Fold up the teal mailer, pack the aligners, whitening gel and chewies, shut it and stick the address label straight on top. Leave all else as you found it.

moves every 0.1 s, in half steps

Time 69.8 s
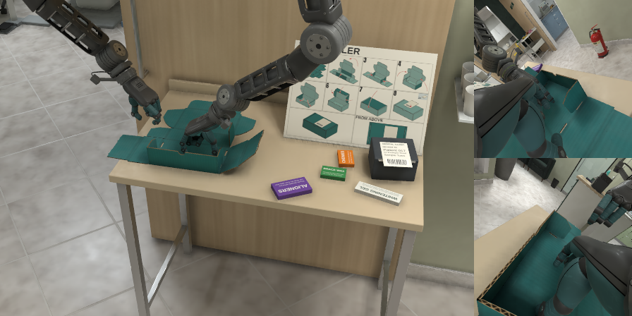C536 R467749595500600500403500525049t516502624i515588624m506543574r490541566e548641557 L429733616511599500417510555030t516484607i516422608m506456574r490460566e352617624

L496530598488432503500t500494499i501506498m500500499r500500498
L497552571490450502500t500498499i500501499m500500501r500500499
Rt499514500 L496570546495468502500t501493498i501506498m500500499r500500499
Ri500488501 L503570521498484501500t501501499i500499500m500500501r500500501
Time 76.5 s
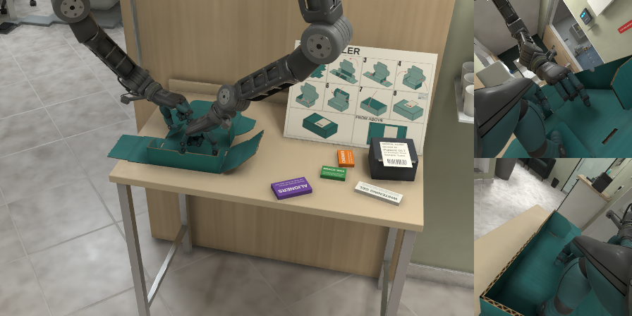C536 R468749595500600500403500525048t516503624i515590624m506543574r490541566e549641556 L454742620546584470430555546027t517482606i516425608m506456574r490460566e385639622

Rt499512500i500494502 L470472511505478506500t500500501
L466476513507474515500t499500500
L463480515509472520500
Ri501494501 L458482514512470526500t499499500
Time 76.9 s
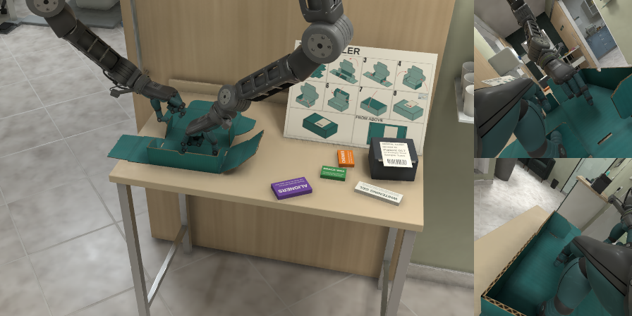C536 R468749595499600500403499524048t515504624i514590625m506543574r490541566e549640557 L447737624540590483417544534027t517482606i516425608m506456574r490460566e370633615

Ri501494500 L450484505512474527500
L437486491510478526500
L421490472509486525500e436444485
L407496454509492525500
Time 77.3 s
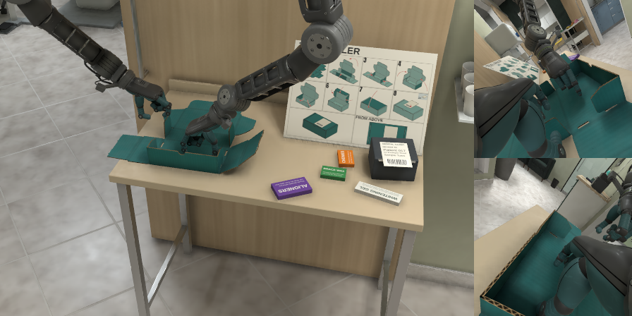C536 R468749595500600500403500525048t516503624i515590624m506543574r490541566e549640557 L433735620524597494406524525026t516481607i516425608m506456574r490460566e356622610

L399512451505498522500
L400530458504500518500
L405554475503500512500
L416568485501500508500
